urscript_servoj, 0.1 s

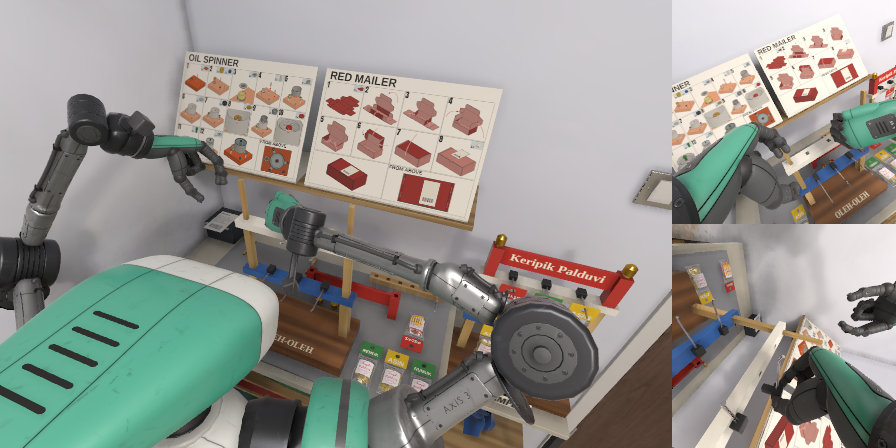R joints -3 134 55 130 88 -44 -3, 451 -74 404, 82 -26 -51, 29 96 -2, 5, tips 16 32 124, 16 59 126, 6 45 63, -10 43 56, -22 42 51. L joints 114 44 -44 102 95 -96 47, 421 100 487, 3 -35 -94, -92 37 -17, 43, tips 15 -18 125, 24 -76 126, 7 -76 126, -10 -40 66, -21 -39 59. Torso joints 229. Base. Camera -146 -213 841, 80 8 -59, 12 -99 3
servoj([-0.0573, 2.3361, 0.9644, 2.2640, 1.5276, -0.7660, -0.0457]) # right
rq_move(242) # right
set_thumb([0.016, 0.032, 0.124]) # right
set_index([0.016, 0.059, 0.126]) # right
set_middle([0.006, 0.045, 0.063]) # right
set_ring([-0.010, 0.043, 0.056]) # right
set_little([-0.022, 0.042, 0.051]) # right
servoj([1.9828, 0.7674, -0.7705, 1.7756, 1.6663, -1.6757, 0.8227]) # left
rq_move(140) # left
set_thumb([0.015, -0.018, 0.125]) # left
set_index([0.024, -0.076, 0.126]) # left
set_middle([0.007, -0.076, 0.126]) # left
set_ring([-0.010, -0.040, 0.066]) # left
set_little([-0.021, -0.039, 0.059]) # left
set_torso([0.229])
set_base([0.000, 0.000, 0.0000])

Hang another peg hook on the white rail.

servoj([-0.1061, 2.3837, 0.9454, 2.2633, 1.3798, -0.6878, 0.0479]) # right
rq_move(255) # right
set_thumb([0.017, 0.050, 0.118]) # right
set_index([0.019, 0.041, 0.119]) # right
set_ring([-0.010, 0.044, 0.056]) # right
set_little([-0.021, 0.041, 0.052]) # right
servoj([1.9838, 0.7661, -0.7704, 1.7766, 1.6667, -1.6758, 0.8251]) # left
set_index([0.024, -0.075, 0.126]) # left
set_ring([-0.010, -0.040, 0.065]) # left
set_little([-0.021, -0.039, 0.060]) # left
